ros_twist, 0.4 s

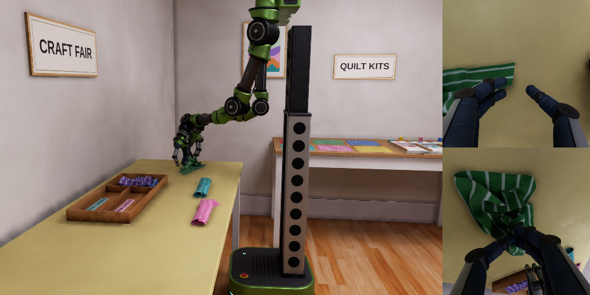R 470 -154 872, 0 38 -93, -90 40 16, 0, tips 0 -8 144, 12 4 146, -12 3 146. L 516 27 871, 0 0 -100, 53 85 0, 31, tips 0 25 146, 12 -23 146, -12 -23 146. Base. Camera 159 2000 1326, 6 -98 -18, -100 -7 1

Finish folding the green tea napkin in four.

right_twist: {linear: {x: 0.000, y: 0.001, z: 0.000}, angular: {x: 0.00, y: 0.00, z: 0.00}}
right_gripper: {position: 0.000}
right_thumb: {thumb_x: 0.000, thumb_y: 0.000, thumb_z: 0.000}
right_index: {index_x: 0.000, index_y: 0.000, index_z: 0.000}
right_middle: {middle_x: 0.000, middle_y: 0.000, middle_z: 0.000}
left_twist: {linear: {x: -0.007, y: -0.008, z: -0.009}, angular: {x: 0.00, y: 0.00, z: 0.06}}
left_gripper: {position: 0.031}
left_thumb: {thumb_x: 0.000, thumb_y: 0.000, thumb_z: 0.000}
left_index: {index_x: 0.000, index_y: 0.000, index_z: 0.000}
left_middle: {middle_x: 0.000, middle_y: 0.000, middle_z: 0.000}
cmd_vel: {linear: {x: 0.000, y: 0.000}, angular: {z: 0.000}}
